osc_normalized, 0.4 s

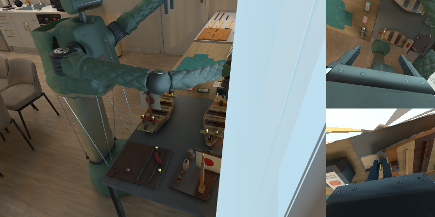R 893 189 100, 0 0 -100, 2 -100 0, 12. L 523 198 622, 0 0 -100, 14 -99 0, 110. Camera 1043 -1044 907, -36 73 -58, 92 39 -8

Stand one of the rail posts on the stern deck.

[-0.001, 0.002, -0.002, -0.002, 0.003, 0.000, 0.53, 0.000, 0.000, 0.000, 0.000, 0.000, 0.000, -1.00]
